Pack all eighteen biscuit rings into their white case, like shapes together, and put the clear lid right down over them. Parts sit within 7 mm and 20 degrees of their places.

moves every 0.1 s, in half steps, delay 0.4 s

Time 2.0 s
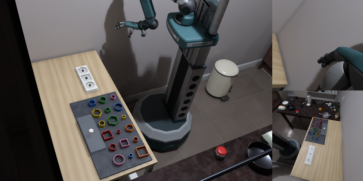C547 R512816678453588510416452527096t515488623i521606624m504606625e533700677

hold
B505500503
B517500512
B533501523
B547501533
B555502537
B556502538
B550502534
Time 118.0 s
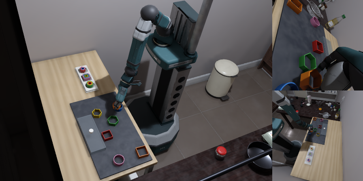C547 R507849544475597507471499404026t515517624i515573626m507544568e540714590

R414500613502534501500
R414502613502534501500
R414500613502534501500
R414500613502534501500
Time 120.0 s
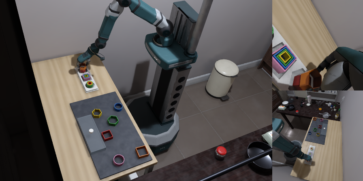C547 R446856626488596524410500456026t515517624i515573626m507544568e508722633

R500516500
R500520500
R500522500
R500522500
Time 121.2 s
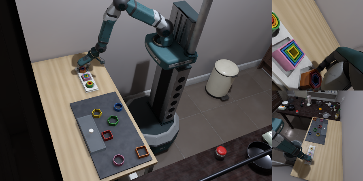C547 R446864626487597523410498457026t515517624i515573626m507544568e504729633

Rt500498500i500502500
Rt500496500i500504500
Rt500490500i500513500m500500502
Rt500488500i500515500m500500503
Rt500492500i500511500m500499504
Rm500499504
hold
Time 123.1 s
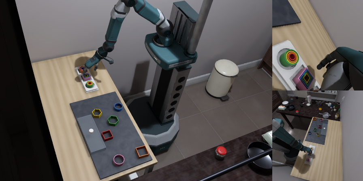C547 R465851604486597518418498443046t515505624i515588626m507543574e516715622

R594502389494472494500
R595500388494472494500
R596500386496470495500
R594502389497470493500
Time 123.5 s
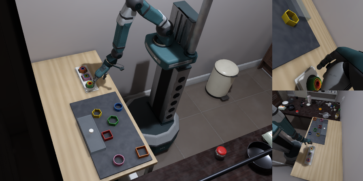C547 R483851583486598513430499429046t515505624i515588626m507543574e524713609

R591506393497472493500
R580518407496478495500
R560534432498484496500
R536536457498490496500
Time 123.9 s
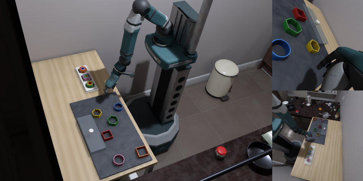C547 R503851559487599508447500415046t515505624i515588626m507543574e534713597

R519522479
hold
hold
R502500501500500500500
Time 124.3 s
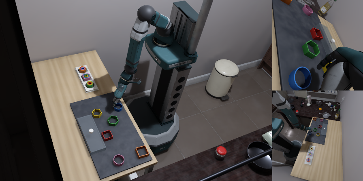C547 R513857547489599506456500410046t515505624i515588626m507543574e539718588

R500506500t500506501i500496500
R500518500
R503528499t500505500
R501528498i500496500
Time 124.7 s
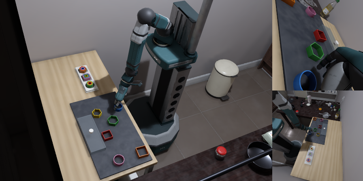C547 R513857547489599505457500410045t515505624i515588626m507543574e539718587

R500520500t500502500i500496500
R500510500t500503500i500496500
Rt500503500i500496500
R500500500t500503500i500495500
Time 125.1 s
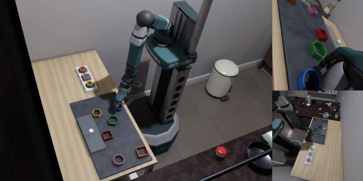C547 R514862547489599505457500410038t515511625i515584626m507543574e537722584

Rt500504500i500495500
Rt500499500i500498500
Rt501503499i501496499m500500499
R500480500m500500497
R499448502t500505500
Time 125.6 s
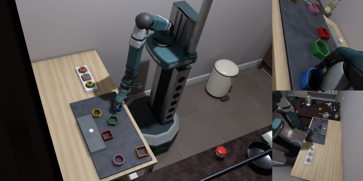C547 R514863547489599505457500410032t514514625i515577626m507543574e537724584

R481430518500506500500t500505500i500497500m500500497
R450436546500518500500m500500497
R421458570500526500500
R405482583500530500500i500495500m500501498
R400496587500532500500
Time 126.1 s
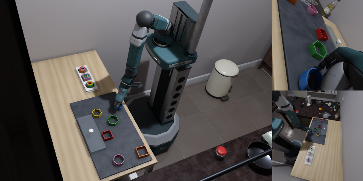C547 R513857547489599505456500410031t515513624i516577625m507543571e539716589

R398500591500534500500
R396500594500534500500
R396500594502532501500
R399502593502530501500
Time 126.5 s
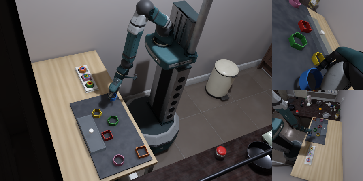C547 R496849563491599507438500421031t515514624i515577626m507544568e532712600

R402506588502528501500
R417520577502524501500
R440536556502516501500
R465536534502508501500
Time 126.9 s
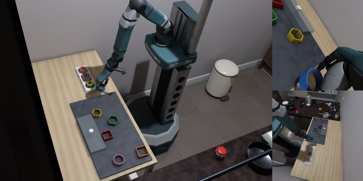C547 R478849578493599509424500435031t515514624i515577626m507544568e523713610

R484520516502504501500
hold
hold
hold
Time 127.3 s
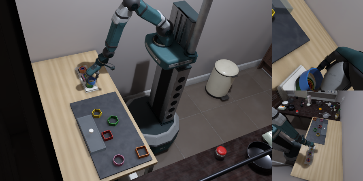C547 R464854591494599510415500447031t515514624i515577626m507544568e515719615

R499506502
R499512502
R498514499499500502500
R498516499
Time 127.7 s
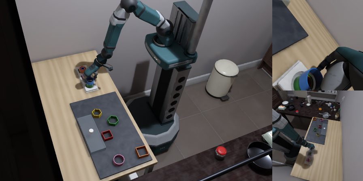C547 R463855592494599510415500448031t515514624i515577626m507544568e515719616

R500518500
R500520500
R501522498
R503522499
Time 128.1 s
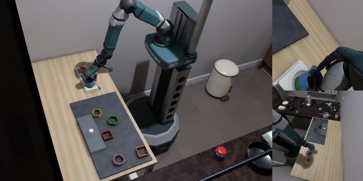C547 R462858592493599510415500448031t515514624i515577626m507544568e513721615

R500518500
R500512500
hold
hold
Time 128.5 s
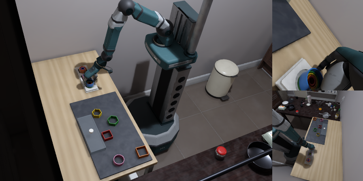C547 R463862592493599510415499448031t515514624i515577626m507544568e511725614

Rt500503500i500497500
Rt500501500i500499500
Rt500499500i500501500
Rt500497500i500503500
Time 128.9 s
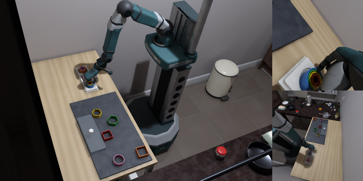C547 R463864592493599510415499448032t515513624i515578626m507544568e510726614

Rt500495500i500505500
Rt500490500i500512500m500500503
Rt500493500i500509500m500500504
Rt500496500m500500505
R500494500
R501468496502496501500
R506440484503492502500i500499500m500500501
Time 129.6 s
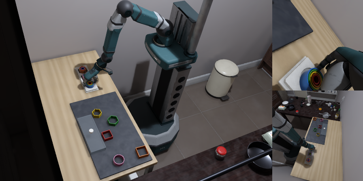C547 R463864592493599510415499448045t514505624i515588626m507544570e510726614

R516436458506478509500
R525454430510464514500
R529476414512456518500
R530490409514454519500
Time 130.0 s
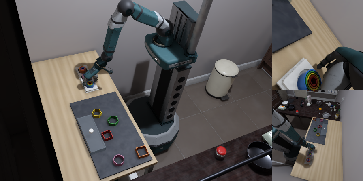C547 R463858591492599511416499446047t515505624i515589626m507544573e513721614

R533498409513454521500
R534502407513454521500
R534502407512456522500
R536502406509456523500
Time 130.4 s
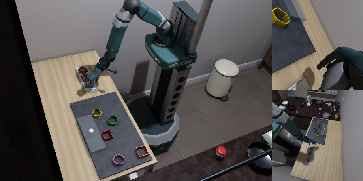C547 R468851576477596514435496424046t515505624i515588626m507544574e520718607

R536502406509456523500
R536504404509456526500
R536508404509458526500
R535512408509460526500
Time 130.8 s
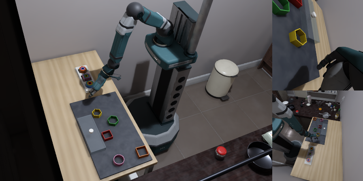C547 R473851557458590512463495407046t515505624i515588626m507544574e525720598

R530526426505468521500
R523538448504478515500
R512530472
R505512489501496503500
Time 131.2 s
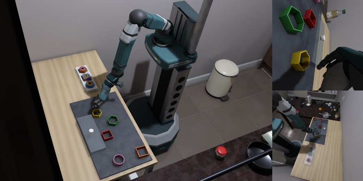C547 R480853536439579502496499400046t515505624i515588626m507544574e529725588

hold
hold
hold
hold
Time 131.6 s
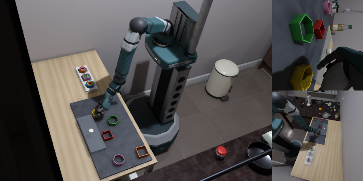C547 R481858531435576498503501400046t515505624i515588626m507544574e530732583

R500512500t500504500i500498500
R500524500
R500530500t500504500
R500524500499500502500t500504500i500498500
R500514500t500504500i500498500
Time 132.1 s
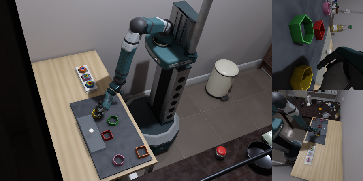C547 R482858531435576498504500400045t515505624i515588626m507544574e530732583

Ri500498500
Rt500504500i500497500
hold
Rt500503500i500497500
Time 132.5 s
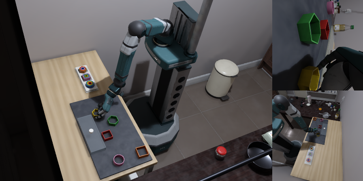C547 R482863531435576498504500400039t515510624i515585626m507544574e528737581

Rt500503500i500497500
Rt500503500i500496500
Rt501503500i500495500
R500500500499502497500t501500500i500499500
R498500499500512483500t501503499i501497499m500500499
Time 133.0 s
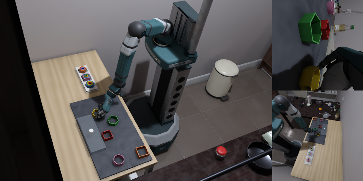C547 R482863531435576498504500400033t514514624i515582626m507544574e528737581

R498498496499524466500m500500497
R498496496497534454500t500505500i500496500
R498496496494542452500m500500497
R498498496490546454500i500496500m500500497
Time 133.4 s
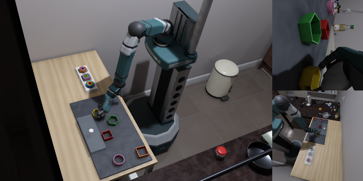C547 R482864531438578499501500400032t515515624i515580626m507544574e528736581

R498498496487548458500
R497498498484548463500
R494498501484548467500
R494498501483544472500
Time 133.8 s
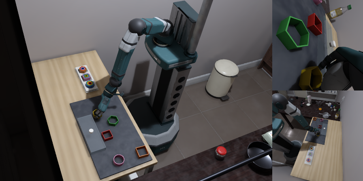C547 R482864530467594509473499404030t514516624i515579626m507544570e528733583

R496496502486536478500
R499476502495508497500
R502452504509478516500
R500438514517462526500
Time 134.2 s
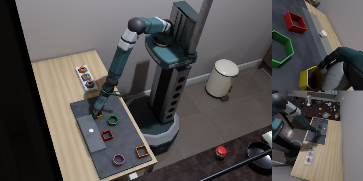C547 R483863530493600504442500418031t514516625i515579626m507544569e527733584

R493440536518464527500
R475458573512484518500
R461476604508506510500
R452492622503520502500
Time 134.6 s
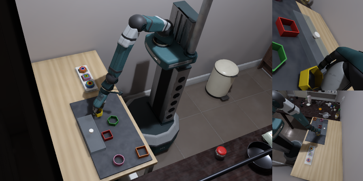C547 R482855531487599506449499414031t514516625i515579626m507544569e529726587

R450498625502524501500
R450500628502526501500
R449500630500528500500
R448500631500530500500
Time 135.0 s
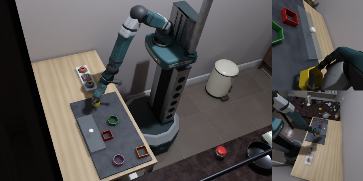C547 R476849550479597512450499413031t514516625i515579626m507544569e527719597

R449502630501530498500
R449500630501530498500
R448500631502530501500
R448500631502530501500
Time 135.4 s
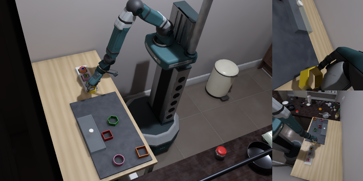C547 R466849575481597516434499425031t514516625i515579626m507544569e521716608

R448502631500530500500
R450504628500530500500
R456510620500526500500
R465526592502520501500
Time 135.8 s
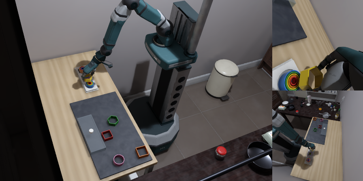C547 R457849600485597519420500440031t514516625i515579626m507544569e516716621

R476540561502512501500
R488532533
R495512514500502500500
hold
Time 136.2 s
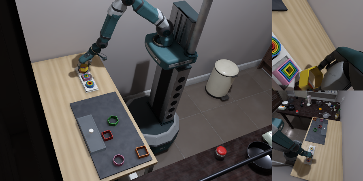C547 R448852623489597522410500456031t514516625i515579626m507544569e511718632

R499498502500500500500
hold
R500504500
R502508501500502500500
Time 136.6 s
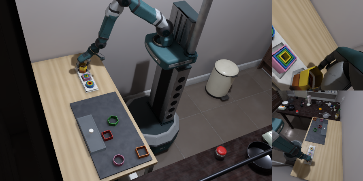C547 R447856627490597522409500458031t514516625i515579626m507544569e508722634

R500512500
R499516502
R500518500500500500500
R501520498
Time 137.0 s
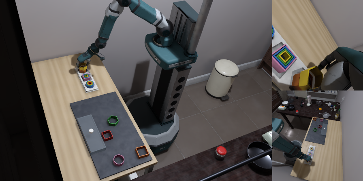C547 R447857627490597522409500458031t514516625i515579626m507544569e508722634

R501522498
R501522498
R500518500
R500512500
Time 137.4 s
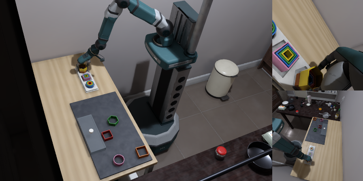C547 R446860627490597522409500459031t514516625i515579626m507544569e506725634

hold
hold
hold
Rt500502500i500498500
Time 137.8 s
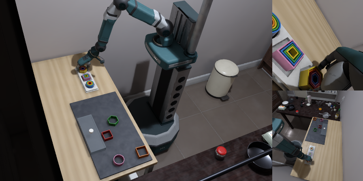C547 R447864627490597522409500459031t514516625i515579626m507544569e504728633

Rt500499500i500499500
Rt500498500i500502500
Rt500496500i500504500
Rt500489500i500511500m500500501
Rt500487500i500512500m500500503
Rt501490500i500508500m500500504
Rm500500504
R501482496500498500500
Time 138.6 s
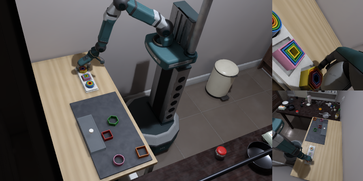C547 R447864627490597522409500459038t514511625i515584626m507544569e504728633

R503448488500496500500
R517430461502490501500m500500501
R535442423502480501500
R549466388502472501500
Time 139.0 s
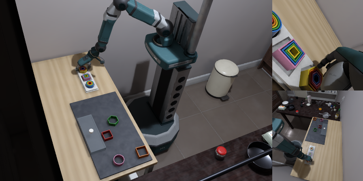C547 R447863626490597522409500458052t515501625i515592626m507544573e504727633

R553486374500468500500
R554496370500468500500
R558502368500466500500
R557502365500466500500
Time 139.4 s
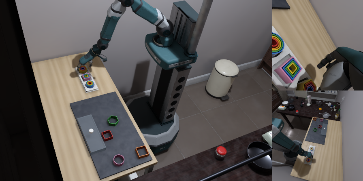C547 R453852613486597522415500447052t515501625i515592626m507544574e512717627

R557502365500466500500
R556502367500466500500
R559502366500468500500
R559500366500468500500
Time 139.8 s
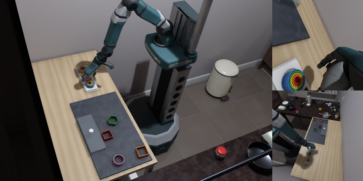C547 R463851587481596519430500429052t515501625i515592626m507544574e518717613

R560500364499468502500
R560500364499470502500
R561502367499470502500
R559502366500472500500
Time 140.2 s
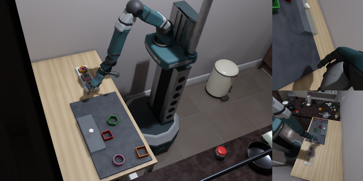C547 R474851561477596515448500415052t515501625i515592626m507544574e525718601

R559502366500474500500
R561500367499474502500
R559500369499474502500
R559500369499476502500
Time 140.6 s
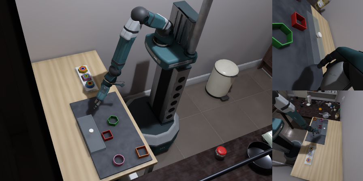C547 R485851535473596510467500406052t515501625i515592626m507544574e532722589

R559500369499478502500
R559500369499480502500
R559500369499480502500
R558500370499482502500
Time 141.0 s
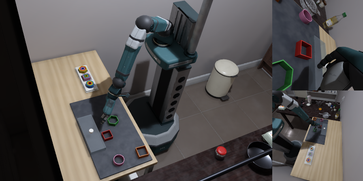C547 R496851508470595505484501401052t515501625i515592626m507544574e539728579

R558500370499482502500
R557502372499484502500
R554506377499484502500
R546516396496488502500
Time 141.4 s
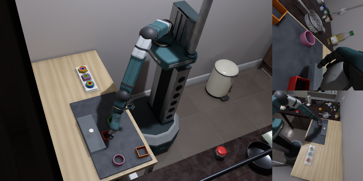C547 R507851482469595501498501400052t515501625i515592626m507544574e546739569

R534534424496490502500
R520536456
R509522480
hold
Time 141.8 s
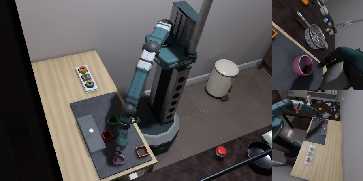C547 R517852457469595498509501400052t515501625i515592626m507544574e551760561

R500500500
hold
R499508502t500503500i500497500
R499520502
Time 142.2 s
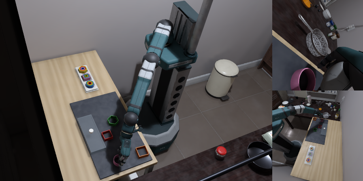C547 R520857452468595496511500401052t515501625i515592626m507544574e553772560

R499528502t500503500i500497500
R497528501t500503500i500497500
R500520500t500503500i500497500
R500510500t500503500i500497500
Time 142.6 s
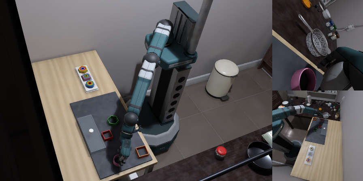C547 R520859452468595496511500401049t515503625i515590626m507544574e553774560

Rt500503500i500497500
Rt500503500i500496500
Rt500503500
Rt500503500i500496500
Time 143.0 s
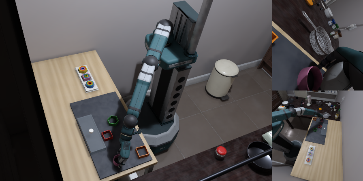C547 R520863452468595496511500401044t515506625i515586626m507544574e553779560

Rt500503500i500496500
Rt500503500i500496500
R499482502t500500499i500499500
R499448502t500502500i500497500m500500498
R491428520500502500500m500500497
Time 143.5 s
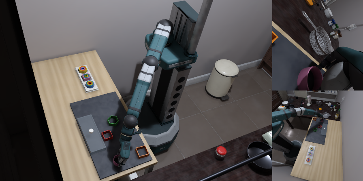C547 R520863452468595496511500401038t515509625i515582626m507544574e553779560

R478438558500506500500t500505500i500496499m500500497
R464456589501510498500m500500497
R456478608501512498500m500500497
R451492619503514499500i501496500
